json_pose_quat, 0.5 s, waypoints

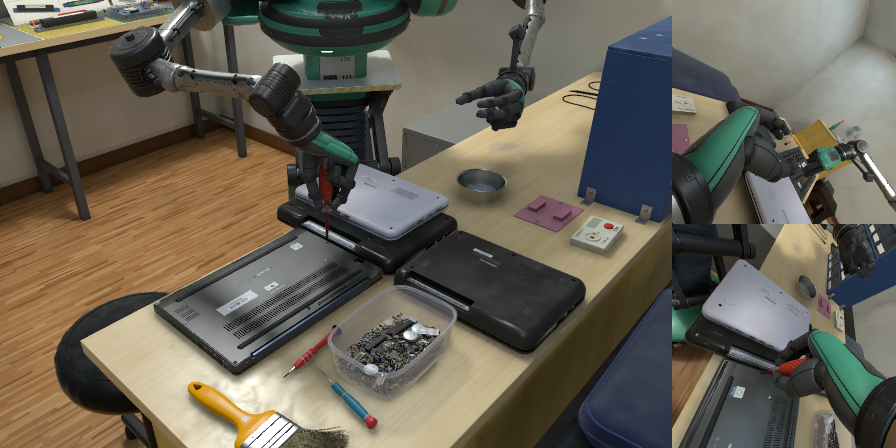R 490 -69 99, 13 -7 -99, -46 88 -12, 9, tips 16 33 124, 23 59 125, 6 57 125, -10 43 56, -22 42 51. L 363 211 207, 37 -93 -2, -93 -36 -3, 42, tips 15 -18 124, 23 -75 126, 6 -75 125, -10 -40 66, -21 -39 60. Base. Camera 1373 -137 584, -85 8 -51, 11 99 -2
{"right": {"position": [0.490, -0.069, 0.099], "rotation": [0.054, -0.243, 0.967, -0.048], "gripper": 0.009, "thumb": [0.016, 0.033, 0.124], "index": [0.023, 0.059, 0.125], "middle": [0.006, 0.057, 0.125], "ring": [-0.010, 0.043, 0.056], "little": [-0.022, 0.042, 0.051]}, "left": {"position": [0.363, 0.211, 0.207], "rotation": [0.385, 0.584, -0.412, 0.584], "gripper": 0.042, "thumb": [0.015, -0.018, 0.124], "index": [0.023, -0.075, 0.126], "middle": [0.006, -0.075, 0.125], "ring": [-0.010, -0.040, 0.066], "little": [-0.021, -0.039, 0.060]}, "base": [0.000, 0.000, 0.000]}

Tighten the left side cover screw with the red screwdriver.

{"right": {"position": [0.489, -0.068, 0.099], "rotation": [0.064, -0.730, 0.681, -0.005], "gripper": 0.001, "thumb": [0.017, 0.050, 0.118], "index": [0.021, 0.049, 0.122], "middle": [0.006, 0.052, 0.123], "ring": [-0.010, 0.044, 0.056], "little": [-0.021, 0.042, 0.050]}, "left": {"thumb": [0.015, -0.018, 0.125], "ring": [-0.010, -0.041, 0.066]}}
